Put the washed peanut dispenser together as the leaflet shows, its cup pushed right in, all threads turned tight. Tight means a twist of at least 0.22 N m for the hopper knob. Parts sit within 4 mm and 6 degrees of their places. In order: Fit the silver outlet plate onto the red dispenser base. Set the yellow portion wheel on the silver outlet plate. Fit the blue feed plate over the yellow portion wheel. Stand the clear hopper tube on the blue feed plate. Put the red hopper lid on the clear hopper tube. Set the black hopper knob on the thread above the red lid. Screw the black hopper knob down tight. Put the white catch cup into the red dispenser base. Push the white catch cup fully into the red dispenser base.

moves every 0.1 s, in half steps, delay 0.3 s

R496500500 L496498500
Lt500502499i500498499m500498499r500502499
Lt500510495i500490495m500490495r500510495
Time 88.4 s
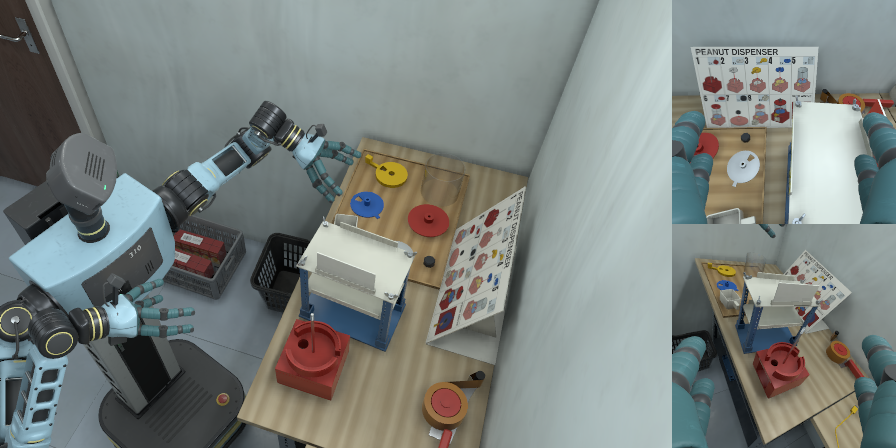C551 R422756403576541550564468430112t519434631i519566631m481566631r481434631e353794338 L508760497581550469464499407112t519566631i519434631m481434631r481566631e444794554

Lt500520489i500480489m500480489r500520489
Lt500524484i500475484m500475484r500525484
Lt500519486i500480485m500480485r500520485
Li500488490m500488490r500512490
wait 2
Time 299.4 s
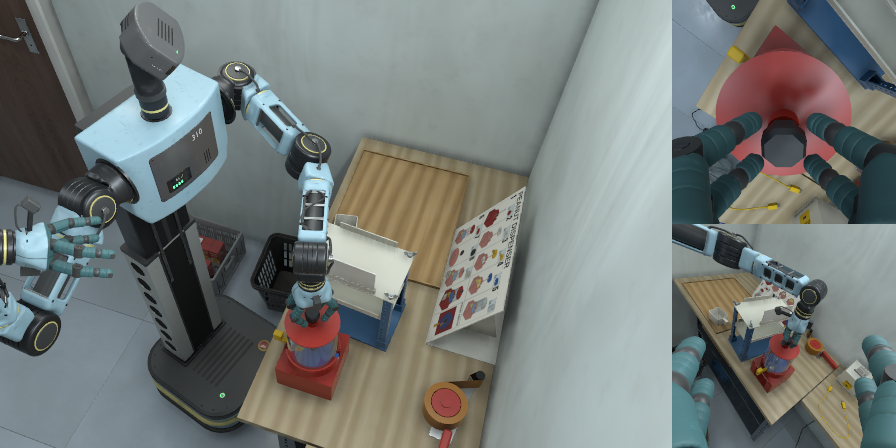C551 R397714409585541533547467418112t519434631i519566631m481566631r481434631e349768398 L490799424500600500591500541032t518524630i519476631m481476631r481524631e486749501

L500498504498354499500e496506498
L498498504498354499500
L498498504500354500500
L498498504500354500500
L498500504500354500500
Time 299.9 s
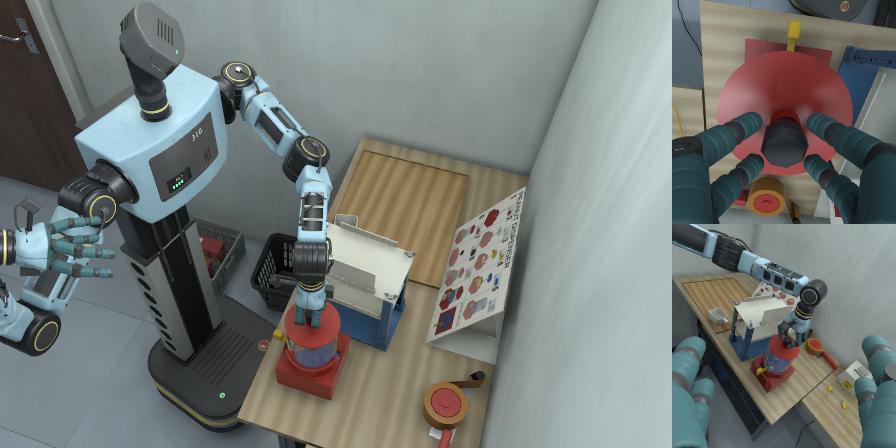C551 R397714409585541533547467418112t519434631i519566631m481566631r481434631e349768398 L490799424500600500510500599032t518524630i519476631m481476631r481524631e485752501

L498500504498354499500
L500500504498354499500e495508497
L500498504498354499500
L500498504500354500500
L500498504500354500500
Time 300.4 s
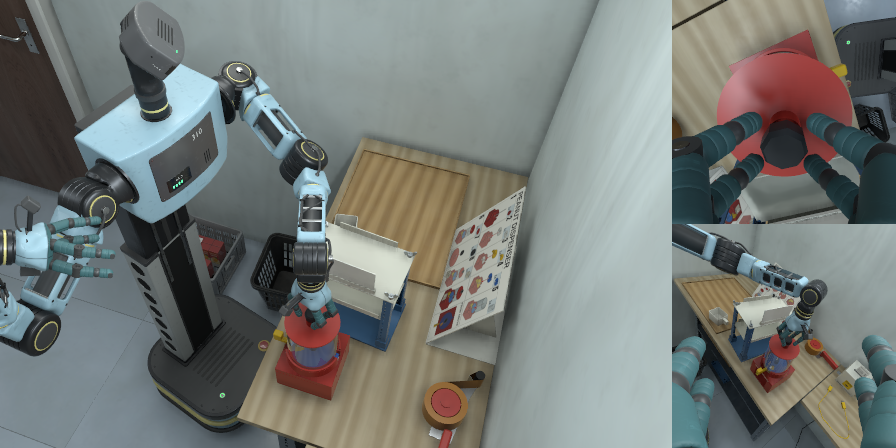C551 R397714409585541533547467418112t519434631i519566631m481566631r481434631e349768398 L490799424500600500419500559032t518524630i519476631m481476631r481524631e484754500

L498500504500354500500t500497500i500503500m500503500r500497500
L498500504500354500500i500506499m500505499r500495499
L498500504498362499500i500504500m500503500r500497500
L499498506500394500500t500496501i500504501m500504501r500497501e495506497
L499498506500434500500i500503501m500503501r500497501
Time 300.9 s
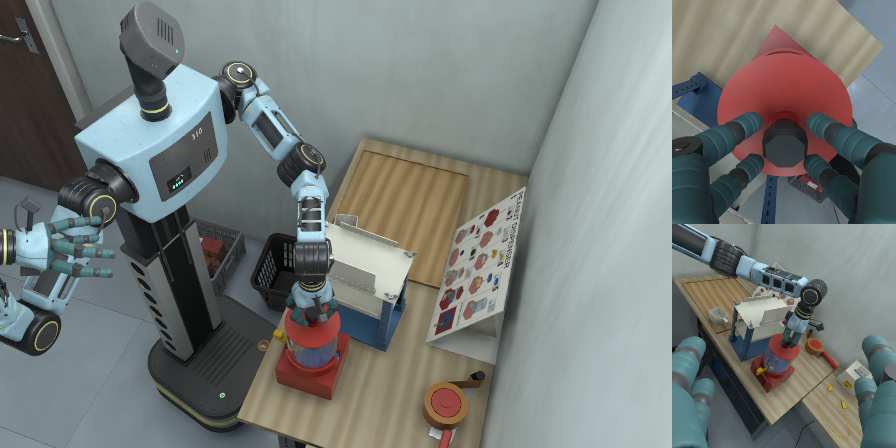C551 R397714409585541533547467418112t519434631i519566631m481566631r481434631e349768398 L490799424500600500408500460031t518524630i519477631m481476631r481524631e482756500

L500498504501466498500t500496501i500504501m500504501r500497501
L498498504501484498500t500495500i500505500m500505500r500495500
Lt500494500i500506500m500505500r500495500
L498498504500500500500t500494500i500506500m500505500r500495500
Lt500499500i500501500m500505500r500495500
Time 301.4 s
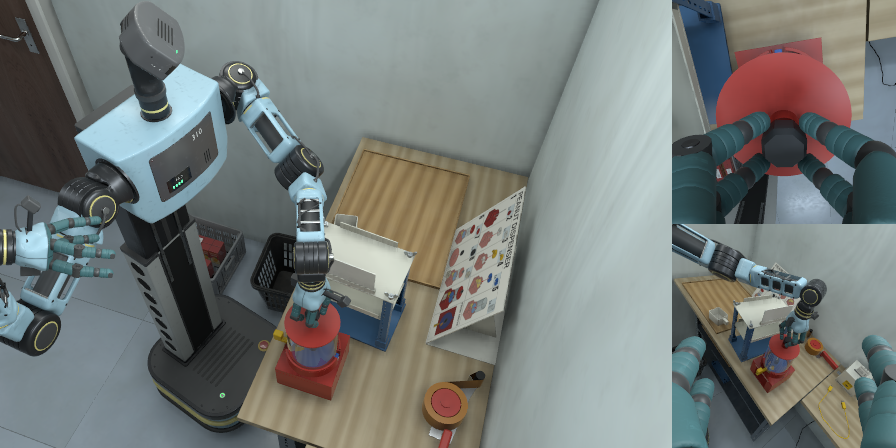C551 R397714409585541533547467418112t519434631i519566631m481566631r481434631e349768398 L490799425500600500454500411019t518518631i519483631m481482631r481519631e481758500

L500500504498500499500t500497499i500504498m500502499r500498499
L500500504498500499500t500492497i500513495m500511496r500490496
L500500504500510500500t500487494i500519491m500517492r500484492
L500498504500548500500i500518492r500484493
L498498504500590500500m500515493
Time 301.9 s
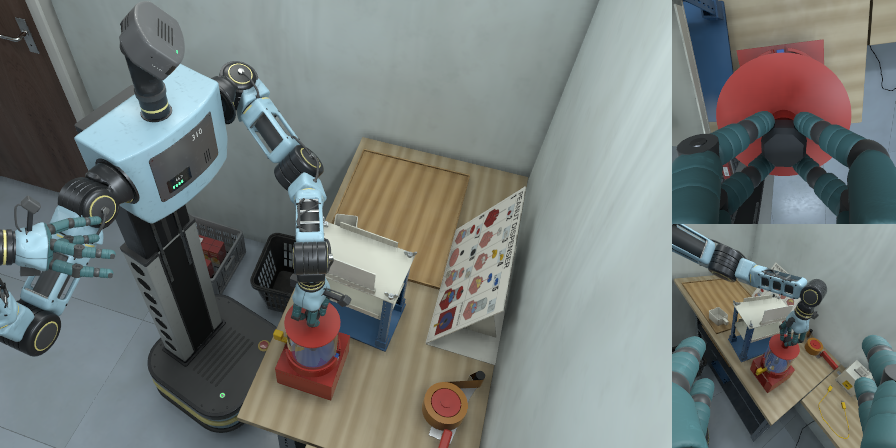C551 R397714409585541533547467418112t519434631i519566631m481566631r481434631e349768398 L490799424500600500456500410013t518515632i519485632m481486632r481514632e481758499

L498498504500620500500t500490496
L498498504500634500500t500489496i500518492m500516493r500484493
L498498504500638500500t500488495i500520491m500518492r500482492
L498498504499640502500t499486494i500522489m500520490r500480490e511482501
L498496504499640502500i500523488r500479489
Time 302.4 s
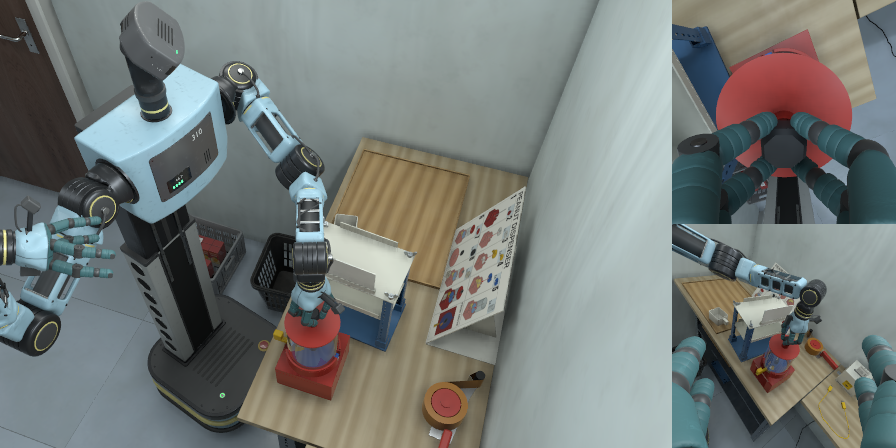C551 R397714409585541533547467418112t519434631i519566631m481566631r481434631e349768398 L490799424500600500425500434009t519512631i519487631m481488631r481513631e482757500

L498496504500642500500m500520489
L500496504500642500500r500480490
L498496504500640500500
L498496504500640500500
L498496504500640500500
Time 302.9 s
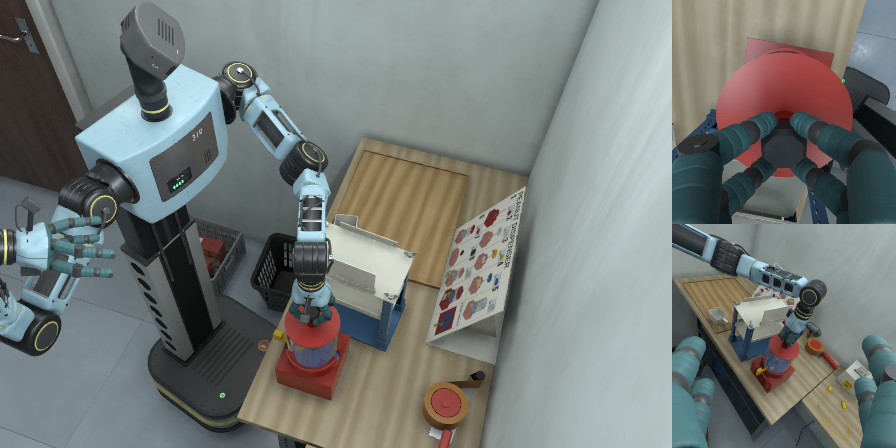C551 R397714409585541533547467418112t519434631i519566631m481566631r481434631e349768398 L490799424500600500404500527008t519512631i519488631m481488631r481512630e484755501

L498496504500642500500
L498496504500642500500e504482497
L498496504500642500500
L498496504500640500500
L498496504500640500500
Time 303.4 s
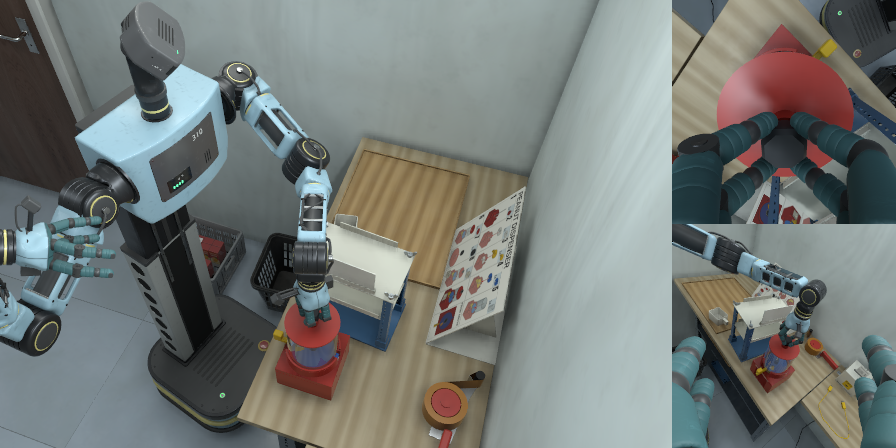C551 R397714409585541533547467418112t519434631i519566631m481566631r481434631e349768398 L490799424500600500471500596008t519512631i519488631m481488630r481512630e485753501

L498496504500640500500
L500496504500642500500
L500496504501642498500
L500496504501640498500e500484496
L500496504500640500500
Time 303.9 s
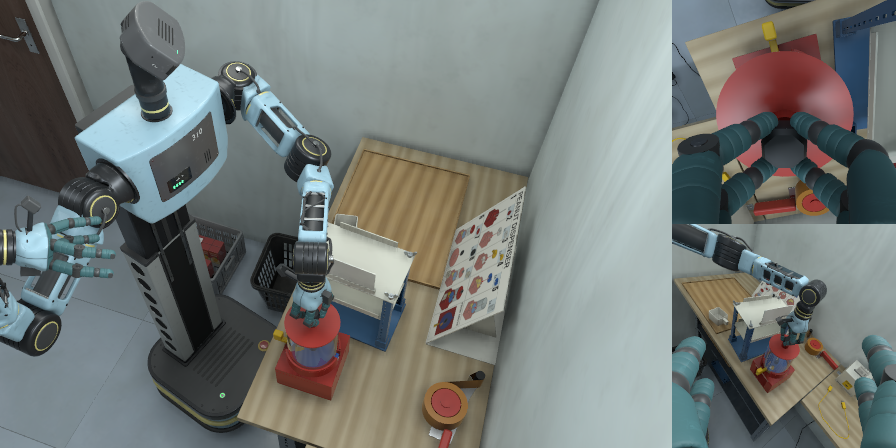C551 R397714409585541533547467418112t519434631i519566631m481566631r481434631e349768398 L490799424500600500565500576008t519512631i519488631m481488630r481512630e486751501

L500496504500640500500
L500496504500642500500
L500496504498642499500
L500496504498642499500
L500496504500640500500e500488500
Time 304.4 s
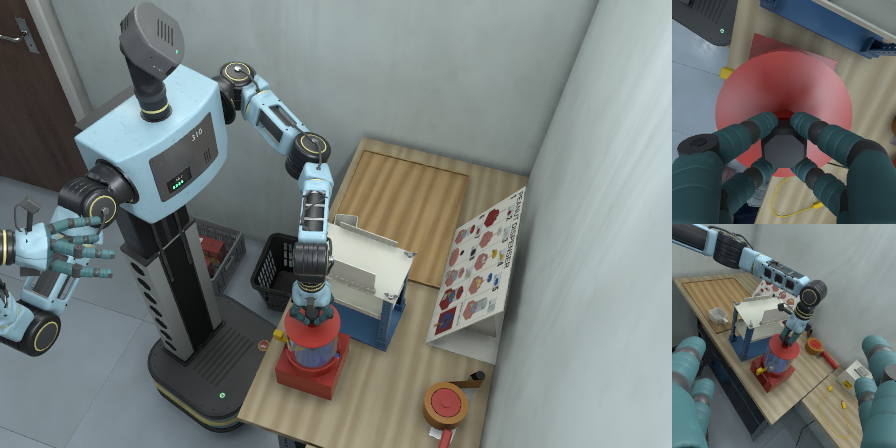C551 R397714409585541533547467418112t519434631i519566631m481566631r481434631e349768398 L490799424500600500599500487008t519512631i519488631m481488630r481512630e487749501

L500496504500634500500
L500496504500596500500
L500494504500554500500
hold
Lt499487494i501521490m501518491r501482491
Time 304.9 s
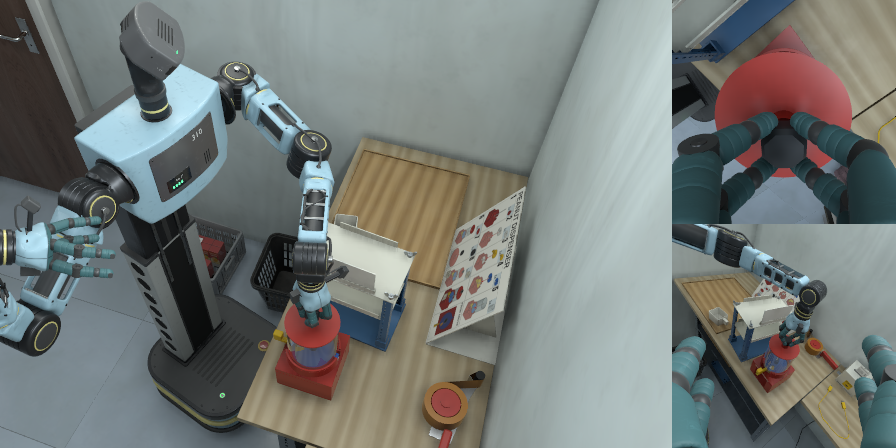C551 R397714409585541533547467418112t519434631i519566631m481566631r481434631e349768398 L490800424500600500543500410008t519512631i519488631m481488630r481512630e487747501

Lt499486494i501523489m501520490r501479490
Li501523488m501520490r501479490
Lt500493497i500512495m500511496r500489496
L500496504498504499500t501500500i500500499m500500499r500501500
Lt500502500i500498500m500498500r500502500
L500496504500500500500t500504500i500496500m500496500r500504500
L500498504500494500500t499510500i500491500m500491500r500509500
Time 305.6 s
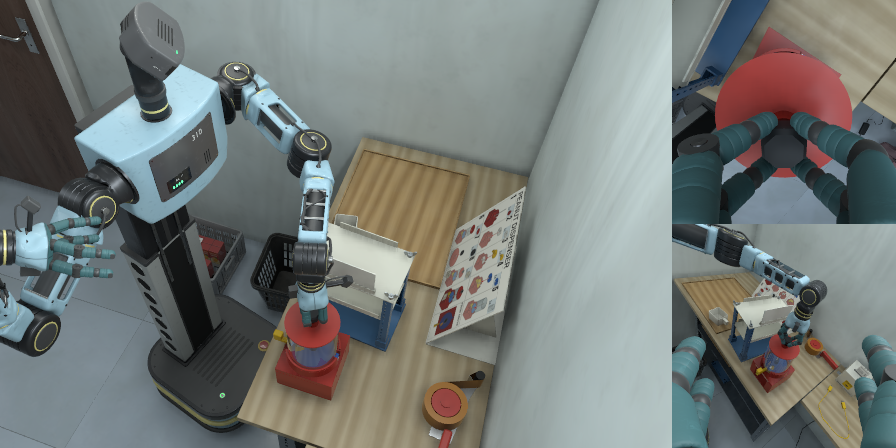C551 R397714409585541533547467418112t519434631i519566631m481566631r481434631e349768398 L490799424500600501520501402009t519512631i519487631m481488631r481513630e487747501

L498500504500488500500t499511500i500490500m500489500r500511500
L498500504500462500500t499507500i500493500m500492500r500508500
L498500504500422500500t500502500i500497500m500497500r500503500
L498498504500386500500
L498498504500366500500r500499500e495502497
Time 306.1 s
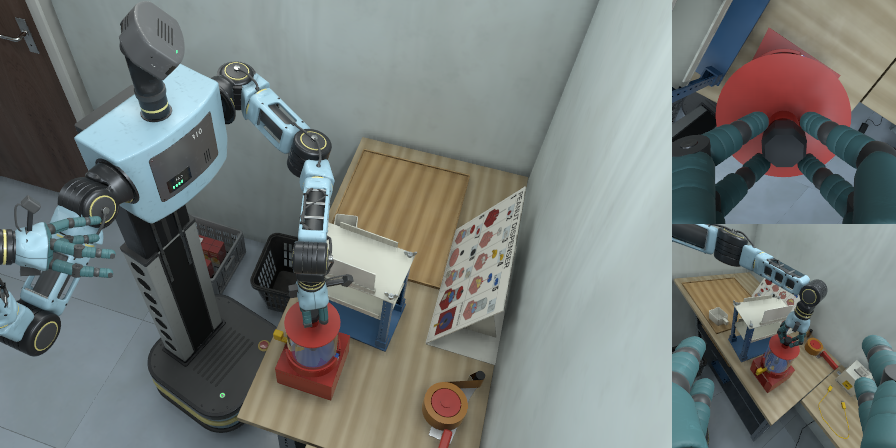C551 R397714409585541533547467418112t519434631i519566631m481566631r481434631e349768398 L490799424500600500522500402026t519521631i519479631m481480631r481521631e487747501

L498500504500358500500
L500500504500356500500
L500500504498354499500
L500498504498354499500
L498498504498354499500e496506498
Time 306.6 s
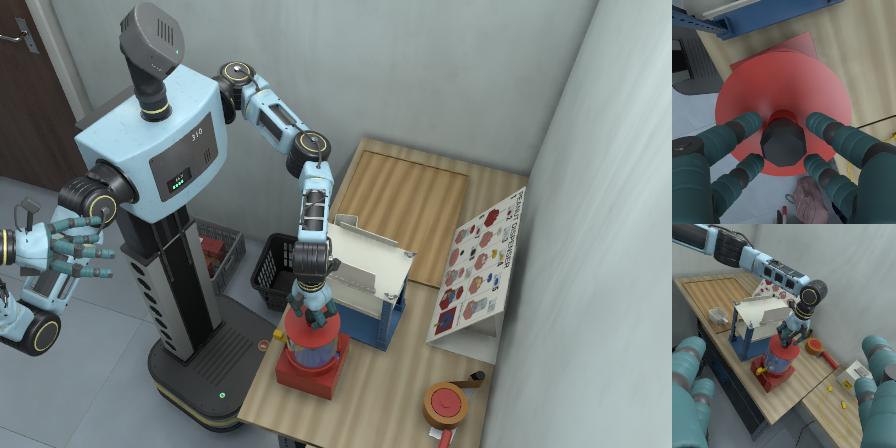C551 R397714409585541533547467418112t519434631i519566631m481566631r481434631e349768398 L490799424500600500582500443031t519524631i519476631m481476631r481524631e487748501

L498498504500354500500
L498498504499354502500
L500498504499354502500
L500500504500354500500
L500500504500354500500e495504497
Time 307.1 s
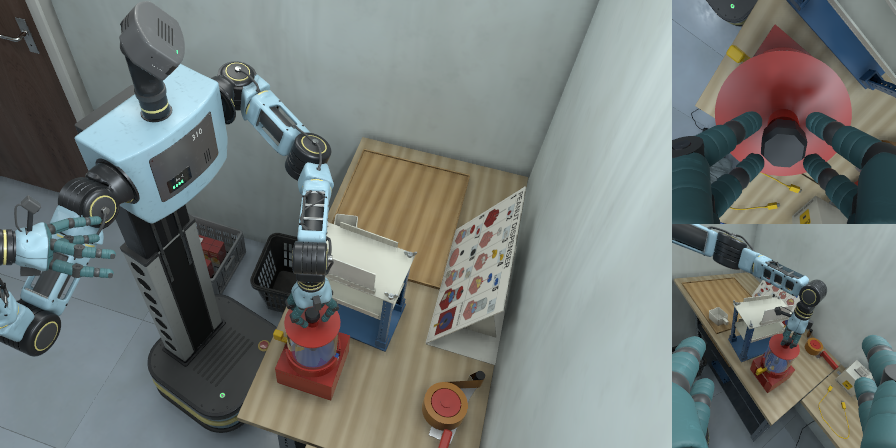C551 R397714409585541533547467418112t519434631i519566631m481566631r481434631e349768398 L490799424500600500591500541031t519524631i519476631m481476631r481524631e486749501

L498500504500354500500
L500498504500354500500
L498498504500354500500
L498498504500354500500
L498498504498354499500
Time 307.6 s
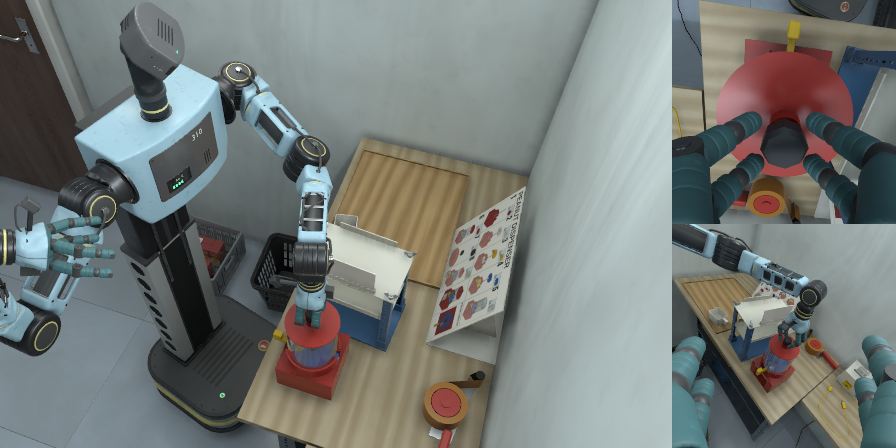C551 R397714409585541533547467418112t519434631i519566631m481566631r481434631e349768398 L490799424500600500510500599031t519524631i519476631m481476631r481524631e486751501

L498500504498354499500
L500500504498354499500e495508497
L500498504500354500500
L500498504500354500500
L498498504500354500500
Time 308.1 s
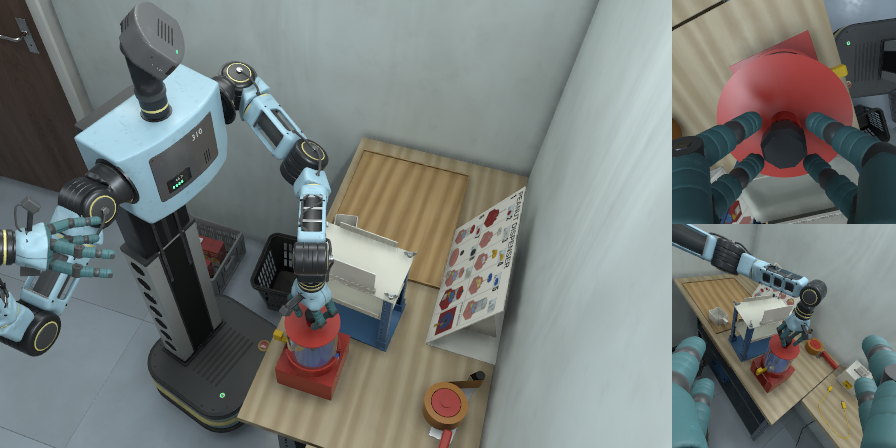C551 R397714409585541533547467418112t519434631i519566631m481566631r481434631e349768398 L490799424500600500419500559031t519524631i519476631m481476631r481524631e484754501

L498500504500354500500t500498500i500504499m500503500r500497500
L497500505500354500500t500493498i500512496m500510497r500490497
L498498504500376500500t500495500i500506500m500505500r500495500
L500498504501414498500t500496500m500504500r500496500e493502496
L500498504501450498500t500497501i500496501m500502501r500498501
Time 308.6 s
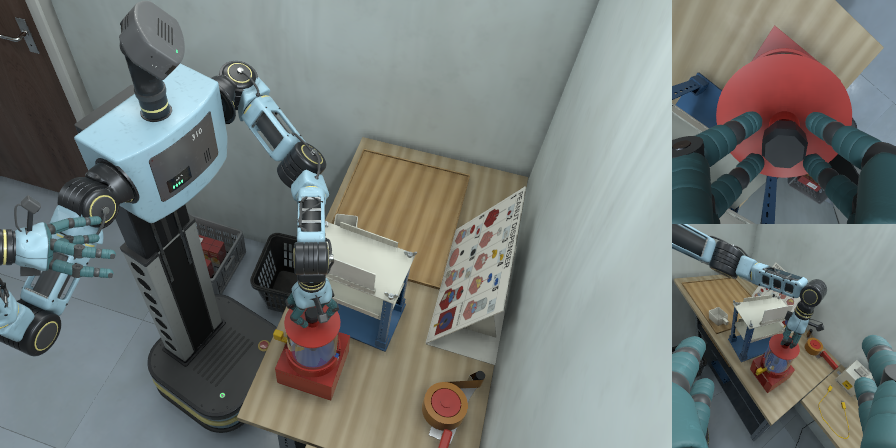C551 R397714409585541533547467418112t519434631i519566631m481566631r481434631e349768398 L490799424500600500408500460031t519523631i519476631m481477631r481523631e482756500

L500498504501476498500t500496501m500503501r500497501
Lt500496500i500497500m500504500r500496500
L498500504500498500500t500495500m500504500r500496500
Lt500498500m500501500r500499500
Lt500495498i500507498m500507497r500493497
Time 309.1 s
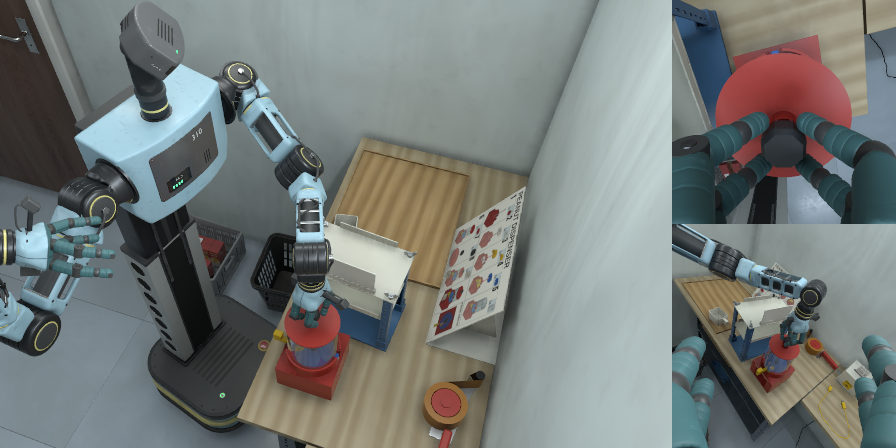C551 R397714409585541533547467418112t519434631i519566631m481566631r481434631e349768398 L490799424500600500447500415019t519516631i519481631m481484631r481516631e481758500

Lt500491496i500515495m500515494r500486494
Lt500490496i500516495m500517493r500485494
L500498504498526499500t500491496i500511496
L500498504498572499500r500488495
L500498504500612500500
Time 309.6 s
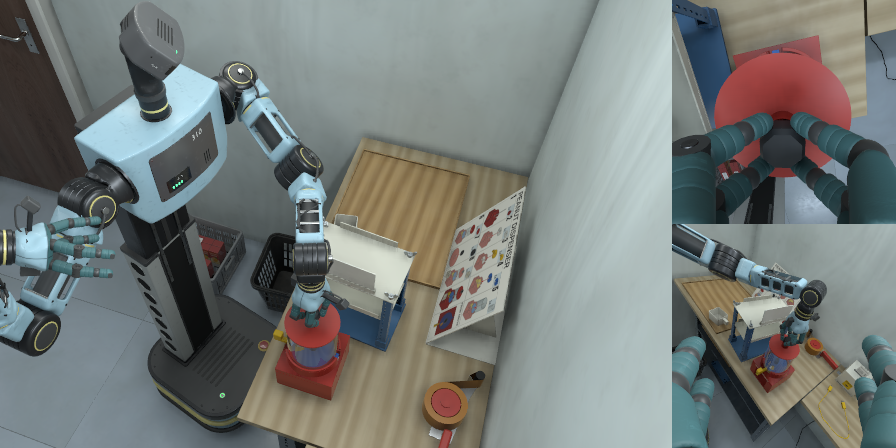C551 R397714409585541533547467418112t519434631i519566631m481566631r481434631e349768398 L490800424500600501447500415011t519512630i519485629m481486630r481512630e481758499

L500496504500634500500m500514494
L500496504500642500500t499491496i500512495m500516492r500485493e511482501
L500496504500646500500t499490495i500514494m500518491r500483492
L501496503500648500500t499488495i500516493m500520490r500481491
L501496503499648502500
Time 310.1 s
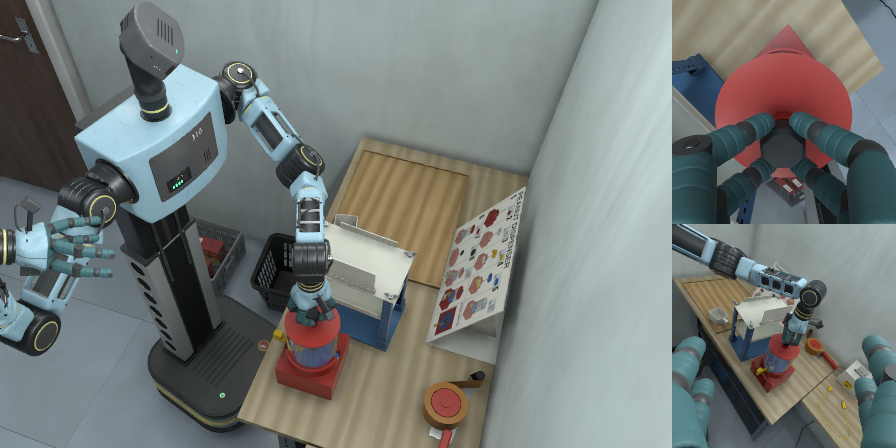C551 R397714409585541533547467418112t519434631i519566631m481566631r481434631e349768398 L490800424500600500408500460009t519511630i519486629m481487630r481512630e482757500

L501496503499648502500t499489495
L501496503500646500500
L501496503500646500500e505480498
L499496502500646500500
L499496502500648500500
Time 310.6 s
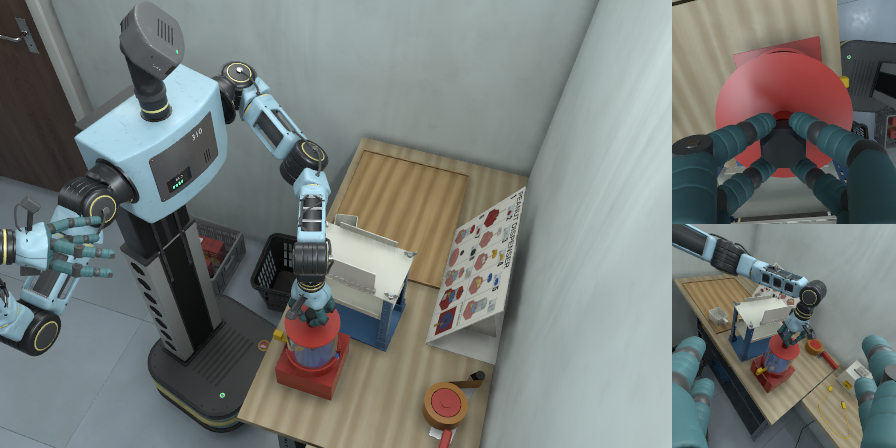C551 R397714409585541533547467418112t519434631i519566631m481566631r481434631e349768398 L490800425500600500420500560009t519511630i519486629m481488630r481512630e484754501

L499496502500648500500
L499496502500648500500
L498496504500648500500
L498496504500648500500
L498496504500646500500
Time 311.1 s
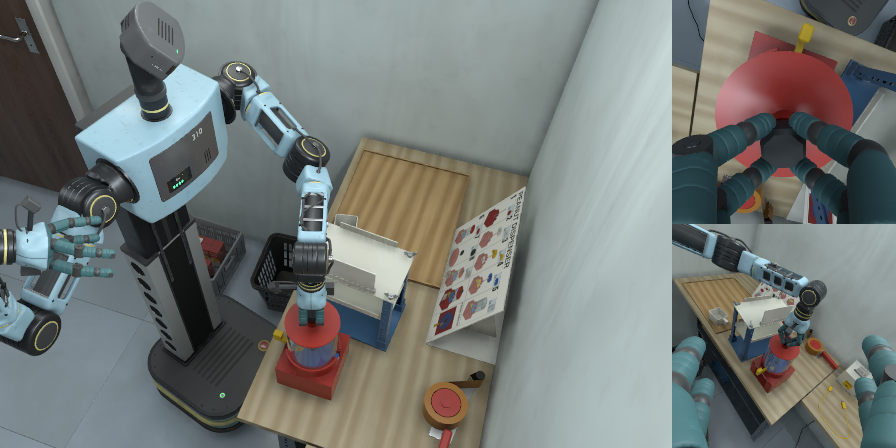C551 R397714409585541533547467418112t519434631i519566631m481566631r481434631e349768398 L490800425500600500511500599009t519511630i519486629m481488630r481512630e485752501

L498496504500646500500e503482495
L498496504500646500500
L498496504500648500500
L498496504500648500500
L498496504500648500500
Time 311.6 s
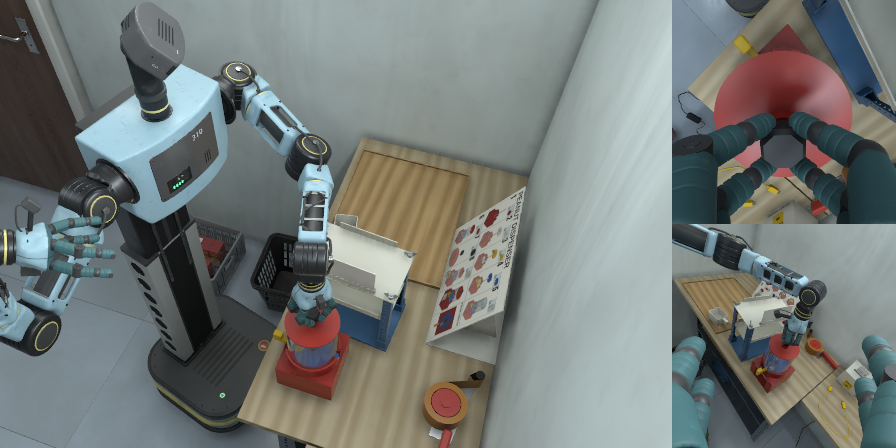C551 R397714409585541533547467418112t519434631i519566631m481566631r481434631e349768398 L490800424500600500592500540009t519511630i519486629m481488630r481512630e486750501

L498496504500646500500
L498496504500646500500
L498494504500648500500
L500494504500622500500e499486497
L500494504500578500500
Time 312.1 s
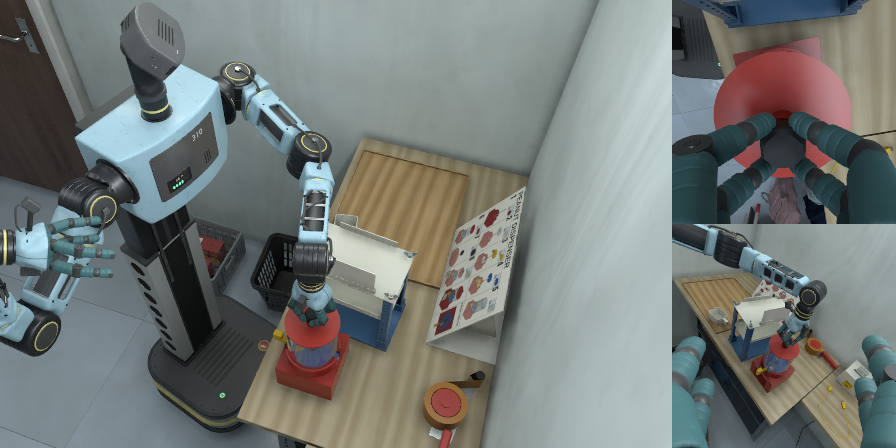C551 R397714409585541533547467418112t519434631i519566631m481566631r481434631e349768398 L490800424500600500581500441009t519511630i519486629m481488630r481512630e487748501

hold
hold
Lt499491496i501513494m501517492r501484493
Lt499493497i501510495m501515493r501487494
Lt499494498i501509497m501512495r501489496
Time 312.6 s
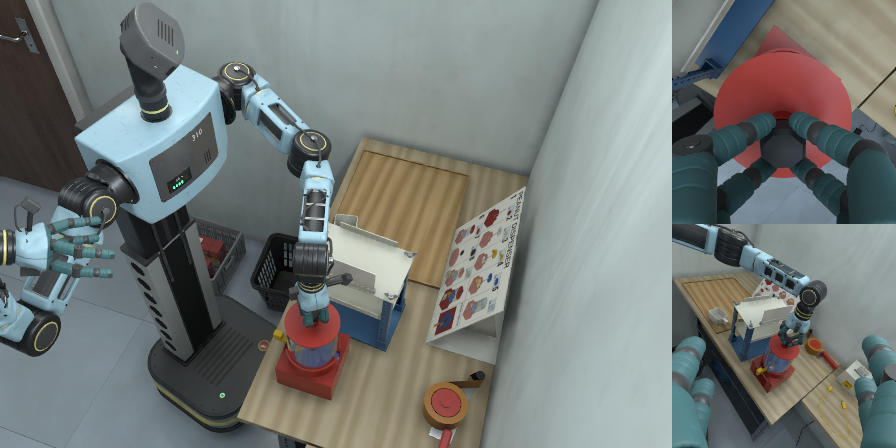C551 R397714409585541533547467418112t519434631i519566631m481566631r481434631e349768398 L490800424500600500528500404009t519511630i519486629m481488630r481512630e487747501

L500496504498502499500t500498499i500503499m500504498r500496498
L499496506498504499500t500501500i500499500m500499500r500501500
Lt500503500i500497500m500497500r500503500
L500498504500498500500t500505500i500496500m500496500r500505500
L500498504500492500500t499510500i500490501m500491500r500509500
L498500504500480500500t499510500i500492501m500490500r500510500
L498500504500442500500t499506500i500496501m500493500r500506500
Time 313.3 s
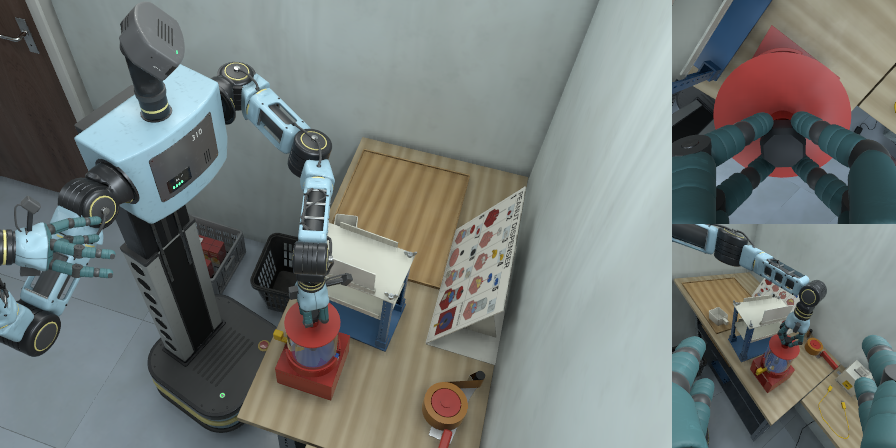C551 R397714409585541533547467418112t519434631i519566631m481566631r481434631e349768398 L490800424500600500527500404013t519513630i519484630m481485631r481514631e488747502

L498500504500402500500m500498500
L498498504500372500500
L498498504500360500500
L498498504500356500500e494502495
L500500504500354500500
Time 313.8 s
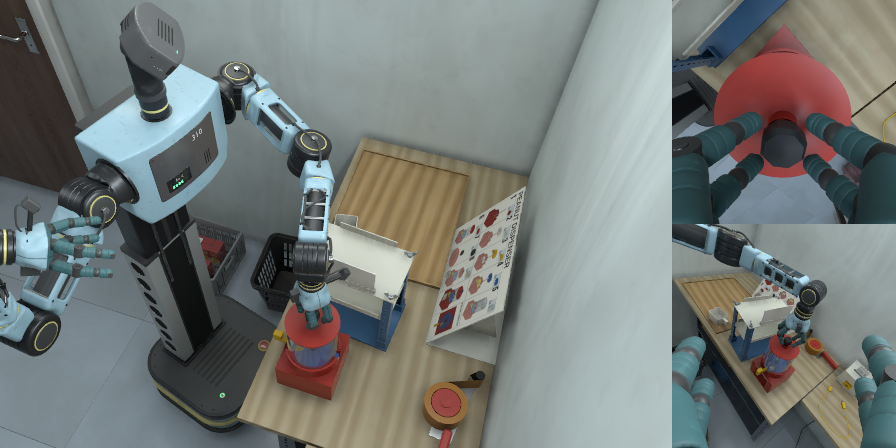C551 R397714409585541533547467418112t519434631i519566631m481566631r481434631e349768398 L490800424500600500552500414031t518523630i519476631m481476631r481524631e487747501

L500500504500354500500
L500500504500354500500
L498498504500354500500
L498498504500352500500
L498498504500352500500e494506499
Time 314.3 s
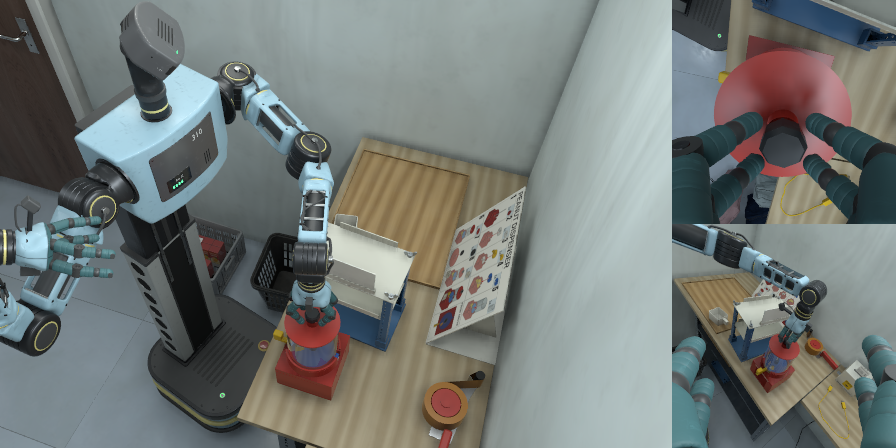C551 R397714409585541533547467418112t519434631i519566631m481566631r481434631e349768398 L490800424500600500600500499030t518523630i519477631m481477631r481524631e487749501

L499498506500352500500
L500498504498354499500
L500498504498354499500
L498500504498354499500
L498500504500354500500e492506498
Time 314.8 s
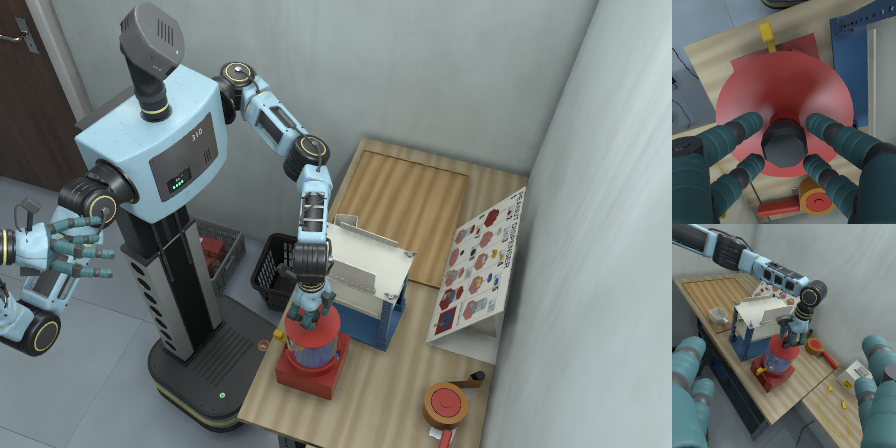C551 R397714409585541533547467418112t519434631i519566631m481566631r481434631e349768398 L490800424500600501551500586030t518523630i519477631m481477631r481524631e486750501

L498498504500352500500
L500498504500352500500
L500500504498354499500
L500500504498354499500
L498498504498354499500
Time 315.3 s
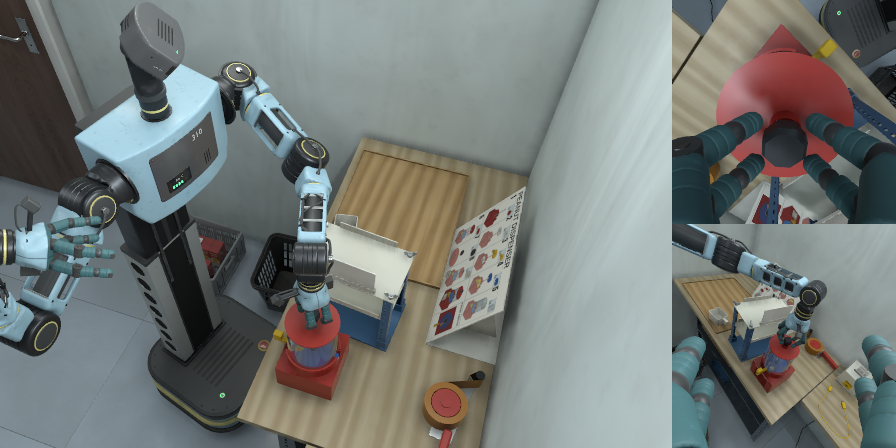C551 R397714409585541533547467418112t519434631i519566631m481566631r481434631e349768398 L490800424500600500451500587030t518523630i519477631m481477631r481524631e485753501

L498498504500352500500e491506495
L498498504500352500500
L500498504500354500500
L500500504500354500500t500497500i500506499m500506499r500494499
L498500504500360500500i500504500m500504500r500496500
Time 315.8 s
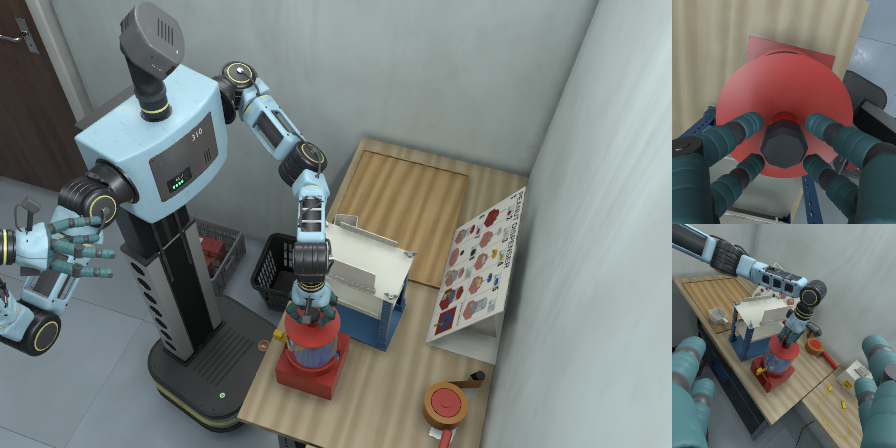C551 R397714409585541533547467418112t519434631i519566631m481566631r481434631e349768398 L490800424500600500400500502030t518523630i519477631m481477631r481524631e483755500

L498500504500394500500t500496501i500504501r500496501
L498498504500434500500t500497501i500503501m500503501r500497501
L500498504499466497500t500496501i500504501m500503501r500496501
L500498504499484497500t500495500i500505500m500504500r500495500
Lt500494500i500506500m500505500r500495500
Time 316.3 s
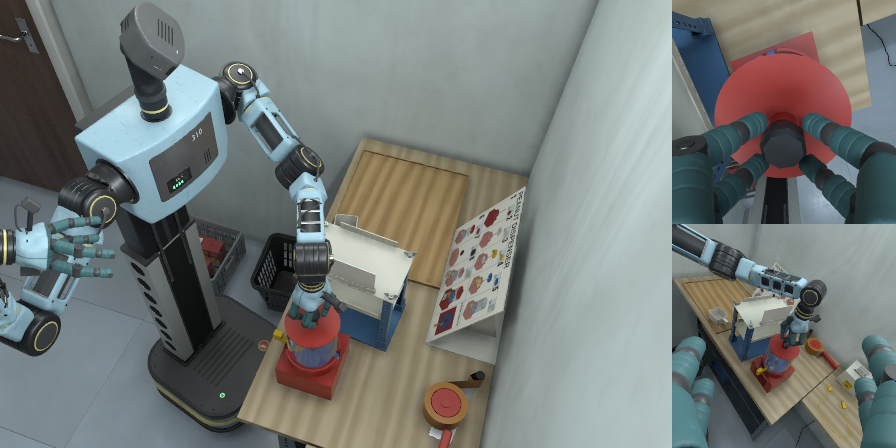C551 R397714409585541533547467418112t519434631i519566631m481566631r481434631e349768398 L490800424499600500444500417024t518520631i519481631m481480630r481520630e481758500

L500498504500500500500t500494500i500506500m500505500r500495500
Lt500499500i500501500m500505500r500499500
L498500504500500500500t500495497i500509496m500508497r500492496
Lt500489495i500517492m500516493r500483493
L498500504500508500500t500484493i500523488m500522489r500477489
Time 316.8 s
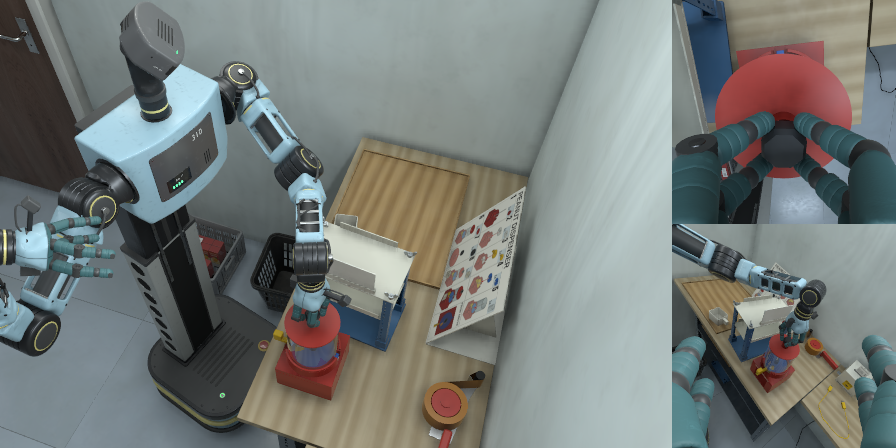C551 R397714409585541533547467418112t519434631i519566631m481566631r481434631e349768398 L490800424500600500457500410013t518514632i519486632m481485631r481515632e481758500

L498498504500548500500
L498498504500590500500t500487494e508484502
L500498504500620500500
L500496504500634500500
L500496504500638500500
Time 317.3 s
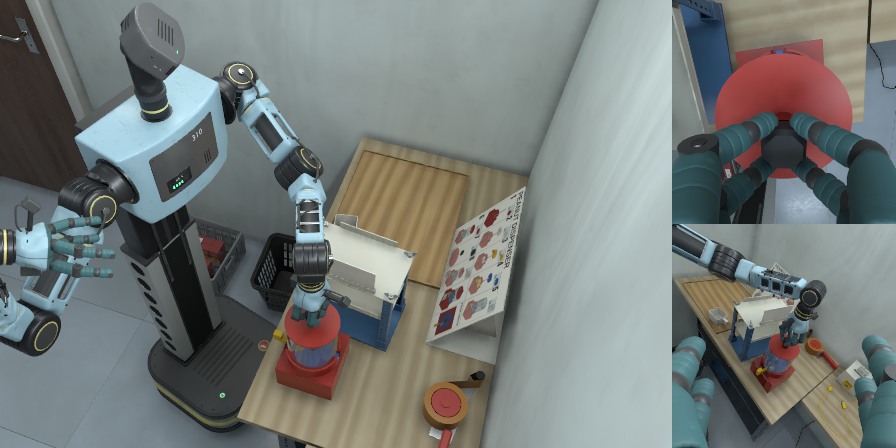C551 R397714409585541533547467418112t519434631i519566631m481566631r481434631e349768398 L490800424500600500450500413008t519512630i519488631m481487631r481513631e481758499

L500496504499640502500
L500496504499642502500
L500496504500642500500
L500496504500642500500e507482499
L500496504500640500500
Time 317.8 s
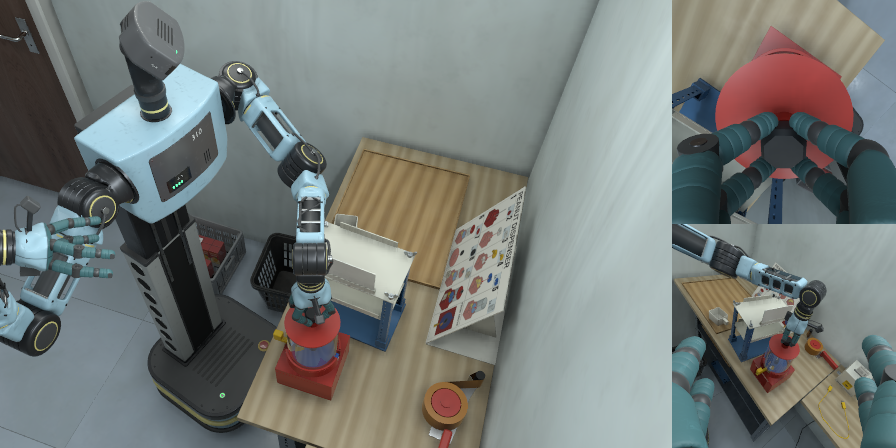C551 R397714409585541533547467418112t519434631i519566631m481566631r481434631e349768398 L490800424500600500401500486008t519512630i519488631m481487631r481513631e483756500

L500496504500640500500
L500496504500640500500
L500496504500642500500
L500496504500642500500
L500496504500640500500
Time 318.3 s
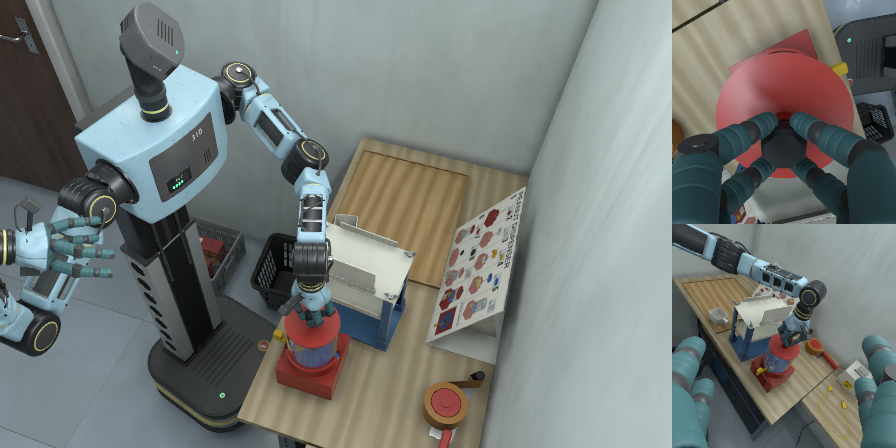C551 R397714409585541533547467418112t519434631i519566631m481566631r481434631e349768398 L490800424500600500435500576008t519512630i519488631m481487631r481513631e485753501

L500496504500640500500e504482497
L500496504500640500500
L501496503500642500500
L499496502500642500500
L499496502500642500500
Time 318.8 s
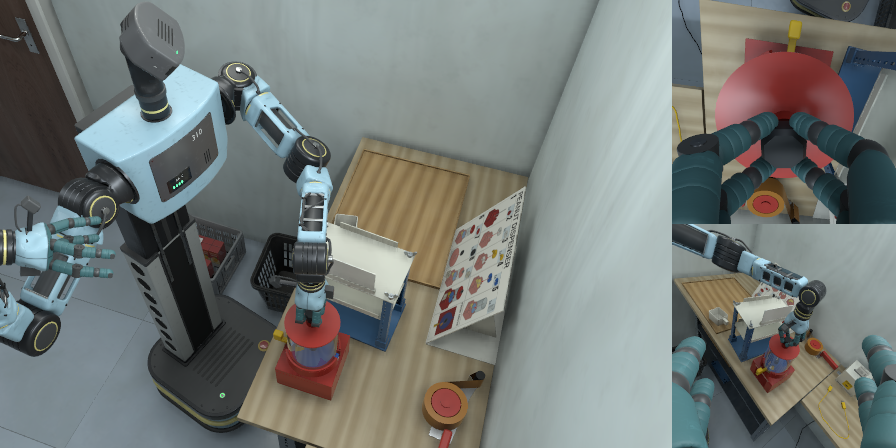C551 R397714409585541533547467418112t519434631i519566631m481566631r481434631e349768398 L490800424500600500529500596008t519512630i519488631m481487631r481513631e486752501

L498496504500640500500
L498496504500640500500
L498496504500642500500
L498496504500642500500e500486500
L498496504498642499500
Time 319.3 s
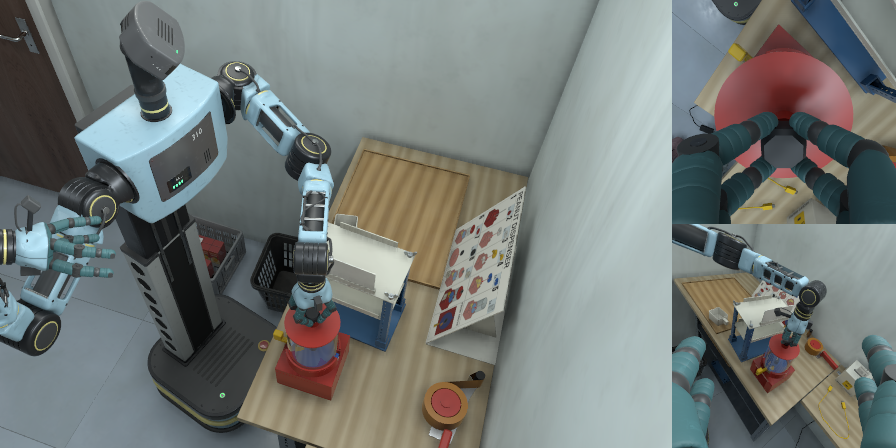C551 R397714409585541533547467418112t519434631i519566631m481566631r481434631e349768398 L490800424500600500596500526008t519512630i519488631m481487631r481512631e487749501

L498496504498640499500
L498496504500640500500
L498496504500634500500
L498496504500598500500
Lt499488495i501522489m501520489r501479489
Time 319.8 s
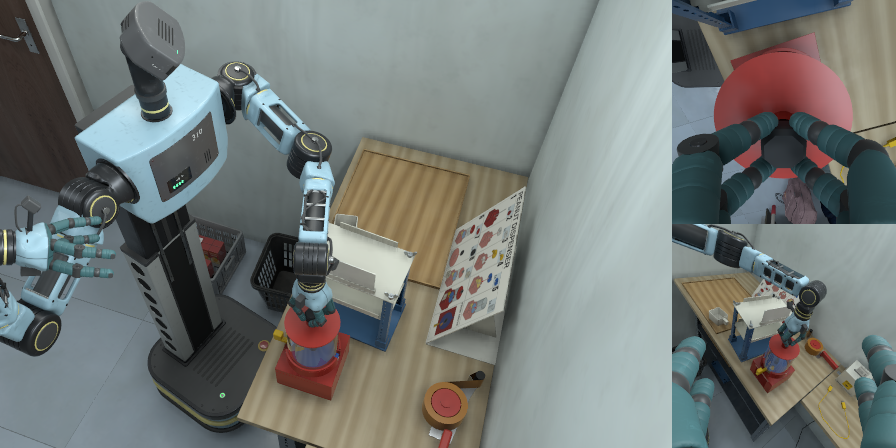C551 R397714409585541533547467418112t519434631i519566631m481566631r481434631e349768398 L490800424500600500574500433008t519512630i519488631m481487631r481513631e487748502

hold
hold
hold
hold
L498494504498502499500t500494498i501511496m501511496r501489496
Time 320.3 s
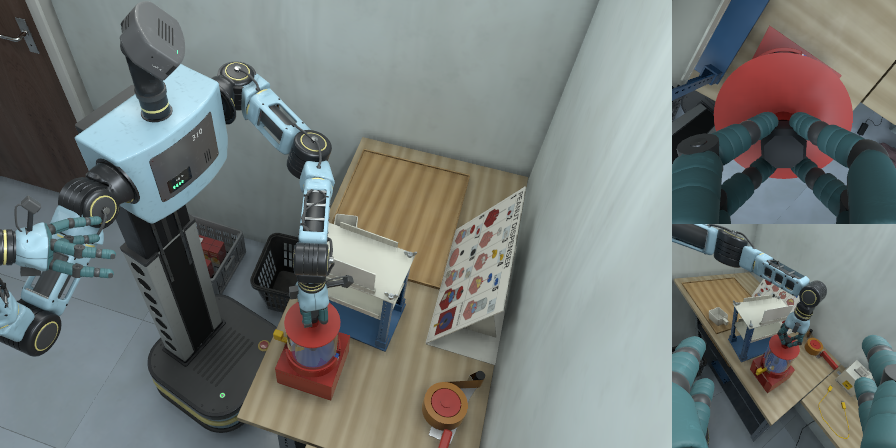C551 R397714409585541533547467418112t519434631i519566631m481566631r481434631e349768398 L490800424499600500521501402008t519512630i519488631m481487630r481512630e487747501

L498496504498504499500t501500500i500501500m500501500r500501500
Lt500502500i500498500m500498500r500502500
L500498504500498500500t500504500i500496500m500496500r500504500
L500498504500492500500t499510500i500491500m500491500r500509500
L500498504500480500500t499511500i500490499m500489500r500510500
L500500504500442500500t499507500m500493500r500507500e497496496
